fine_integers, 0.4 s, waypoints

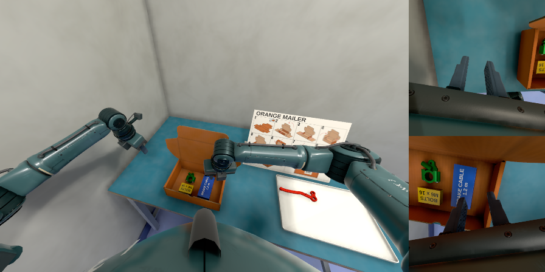R 424 -51 125, 21 3 -98, 11 -99 -1, 34. L 530 281 173, 25 -7 -97, -51 -86 -6, 28. Base. Head 0 42. Camera 113 0 629, 74 0 -67, 0 -100 0
42439,-5135,12525,-31010,-1633,-3386,3447,53027,28127,17275,29956,-8337,4091,2767,0,0,0,5,7320

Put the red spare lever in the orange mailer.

39154,-19355,12904,-29397,-8668,-3063,3447,52998,28137,17269,29966,-8337,4088,2767,-6,1,-1,34,7314
